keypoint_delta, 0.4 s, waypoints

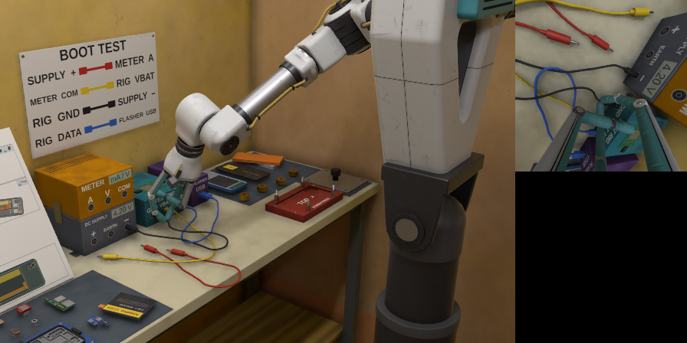R -205 615 1307, -31 91 26, -70 -40 58, 31, tips 0 53 154, 5 2 198, -7 2 199. Base. Camera 646, 0 36 93, 100 -1 0

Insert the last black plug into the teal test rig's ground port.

R503509499471494521463462528t500499499i479499492m522498492
